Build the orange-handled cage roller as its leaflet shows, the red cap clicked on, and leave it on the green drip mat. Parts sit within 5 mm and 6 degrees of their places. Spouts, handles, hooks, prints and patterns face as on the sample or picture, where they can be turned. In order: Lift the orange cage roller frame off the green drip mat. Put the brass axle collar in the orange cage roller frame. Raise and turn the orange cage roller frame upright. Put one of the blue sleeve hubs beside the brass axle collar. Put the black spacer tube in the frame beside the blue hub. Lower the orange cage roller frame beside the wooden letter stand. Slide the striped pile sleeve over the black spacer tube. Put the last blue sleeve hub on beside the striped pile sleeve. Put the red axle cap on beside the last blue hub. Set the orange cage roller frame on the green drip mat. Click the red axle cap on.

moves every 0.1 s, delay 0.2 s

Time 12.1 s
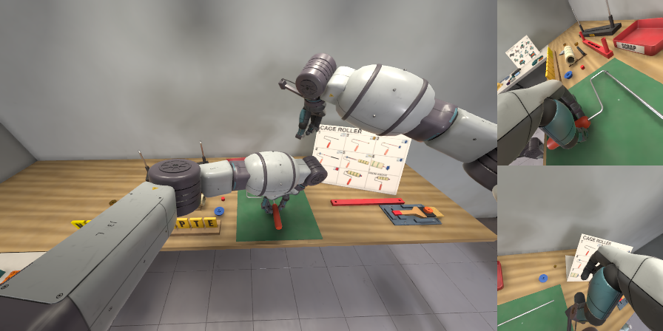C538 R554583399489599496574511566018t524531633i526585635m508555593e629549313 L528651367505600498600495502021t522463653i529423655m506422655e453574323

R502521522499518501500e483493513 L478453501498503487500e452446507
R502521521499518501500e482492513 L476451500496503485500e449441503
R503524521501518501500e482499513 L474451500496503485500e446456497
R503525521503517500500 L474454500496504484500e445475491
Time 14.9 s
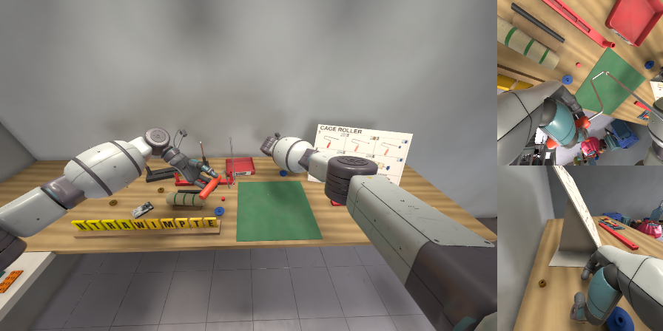C538 R566658446523586545589500455018t524531633i526585635m508555593e569580333 L467611366591503459503400499021t521463653i529422655m506422655e365582284

hold
R501499503501497500500 L501498499501500502500
R503498507501494500500 L503498498501500503500
R507496512502491499500 L504497498501500503500
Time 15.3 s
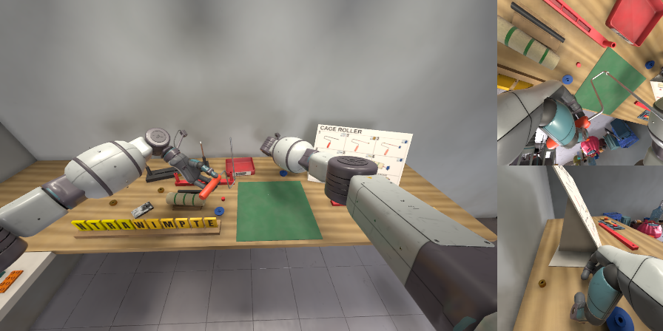C538 R566658447523586546590500456018t524531633i526585635m508555593e570580333 L467611365591505459504400498021t521463653i529422655m506422655e365582284

R509495517502488499500 L504498499501500503500
R509495521503485500500
R511496523504483500500 L501500500500500501500
R511498523504482499500
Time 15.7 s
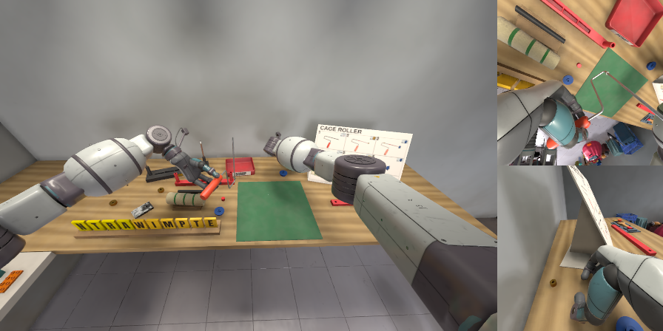C538 R569656454515584552596500472018t524531633i526585635m508555593e575578333 L468610365591509459508400497021t521463653i529422655m506422655e365581285

R511500523504483500500
R510502522504484500500
R510504520503486500500
R507504515503489500500
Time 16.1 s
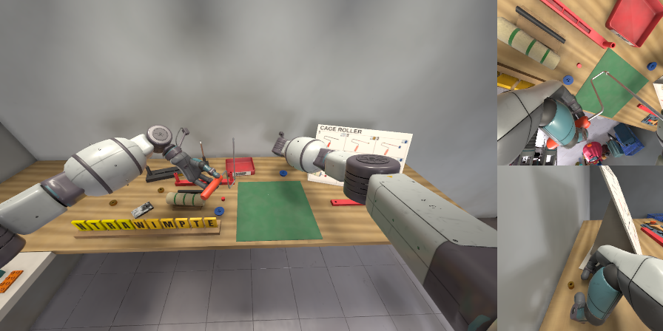C538 R573657464502582558600500497018t524531633i526585635m508555593e582578332 L468610365591509459509400497021t521463653i529422655m506422655e365581285

R504502509502493500500
R502501504501496500500
hold
Li500521492m500512495
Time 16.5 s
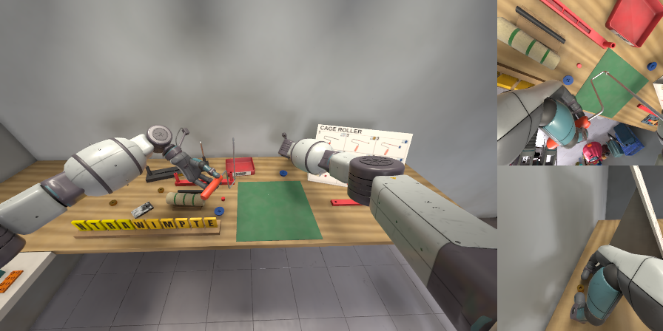C538 R575658469495580559600500509018t524531633i526585635m508555593e583578331 L468610365591509459509400497021t521463653i529422655m506422655e365581285

hold
hold
R503503503
R505507505
R504512504
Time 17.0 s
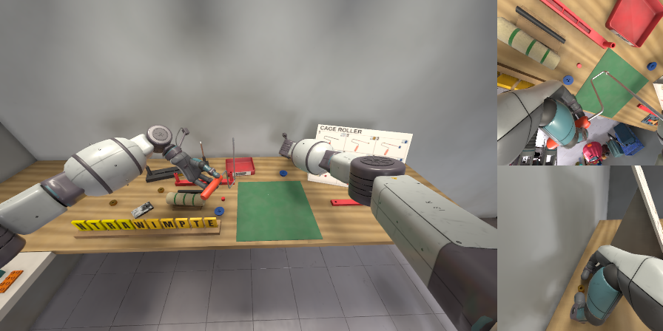C538 R575658469495580560600500509018t524531633i526585635m508555593e583579331 L468610365591509459509400497021t521463653i529423655m506422655e365581285

R503515503
R502512502
R500507500
hold
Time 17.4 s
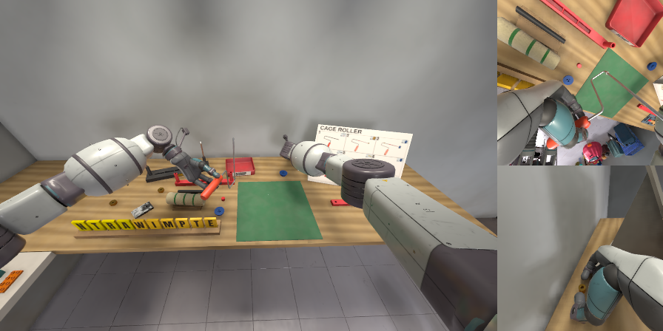C538 R577663471495580559600500509018t524531633i526585635m508555593e577582331 L468610365591509459509400497021t521463653i529423655m506422655e365581285

hold
Rt499499500
hold
Rt498499500
hold
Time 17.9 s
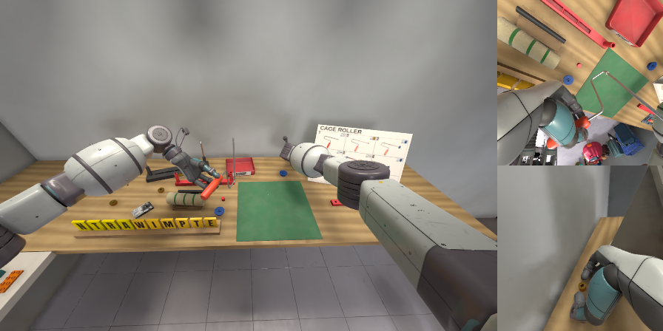C538 R577664471495580560600500509018t525531633i526585635m508555593e577582331 L468610365591509459509400497021t521463653i529423655m506422655e365581285

hold
R500502500t499503500i500497500
R500501500t499504500i500495500
hold
R500500500t499503500i500495500
Ri500495500
Rt499502500i500495500
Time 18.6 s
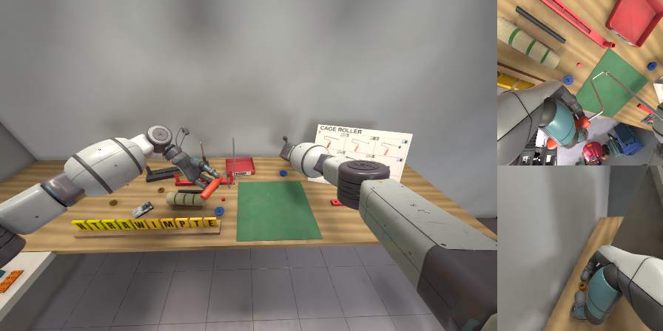C538 R577664471495580560600500509013t525534633i526580635m508555593e577582331 L468610365591509459509400497021t521463653i529423655m506422655e365581285

Rt499503500i500495500
Ri501495500
Rt500503500i501495500
Rt500499500i500499500
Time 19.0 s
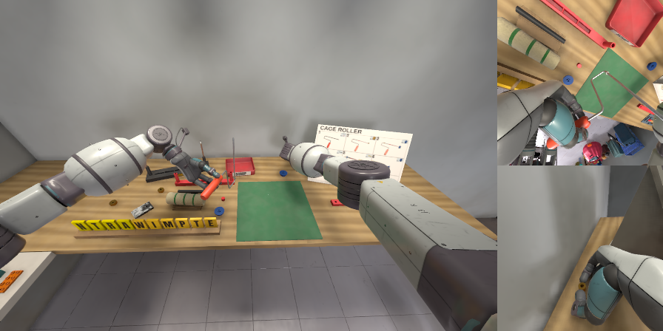C538 R577664471495580560600500509007t524537633i527574635m508555593e577582331 L468610365591509459509400497021t521463653i529423655m506422655e365581285

Rt500501500i500499499m500500498
Rt500502499i500498498m500499496
R500499500t500501500i500499499
R500497500t500503499i501498499m500500496
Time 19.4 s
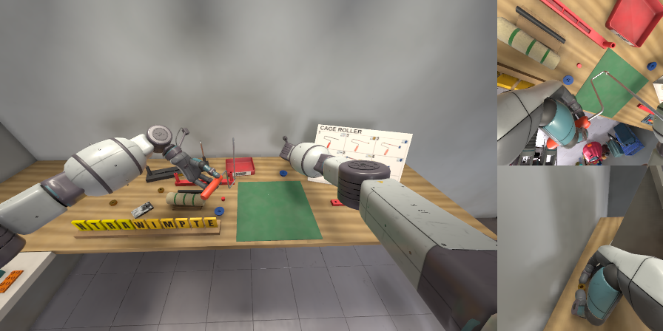C538 R577664471495580560600500509005t525538633i527573635m508555592e577582331 L468610365591509459509400497021t521463653i529423655m506422655e365581285

R500489500i500498500m500500496
R499480500
R496471498500499500500t500502500m500500498
R492467493500497500500 Lt504470489m500513494
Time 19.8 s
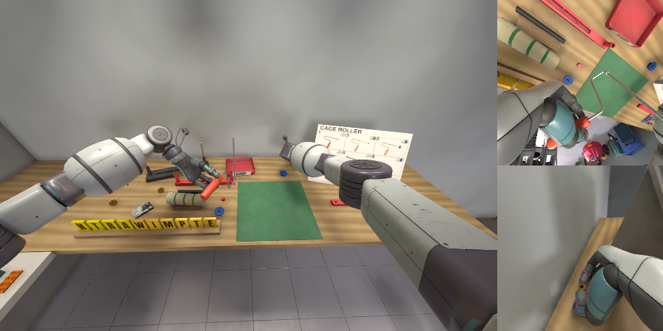C538 R577661471495580560600499509004t524538633i527572636m508554587e581580331 L468610365591509459509400497021t521463653i529423655m506422655e365581284

R485465487500495500500
R477466481499492501500
R470468476499489501500t501503499i501496498
R468469472499488501500t501504499m500500499
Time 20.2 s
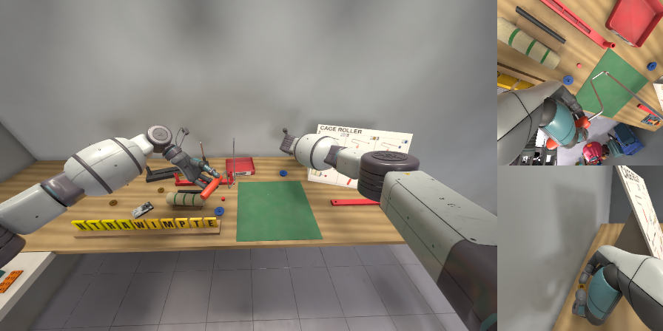C538 R572646467492580560599499514004t524538633i527572636m508554586e595571329 L468610365591509459509400497021t521463653i529423655m505422654e365581285

R467470471499488501500m500501498
R466469472499487501500i500496498m500501497
R466469472499487501500m500501497
R466469472499488501500
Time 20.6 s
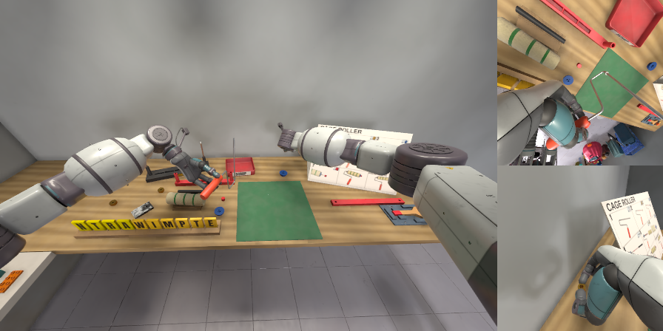C538 R558633455482580557595500530004t524539633i527572636m508555584e609563325 L468610365591509459508400497021t522463653i529422655m505422654e365581285

R466470472499488501500
R466469472499487501500
R465469472499487501500
R466468473499487501500
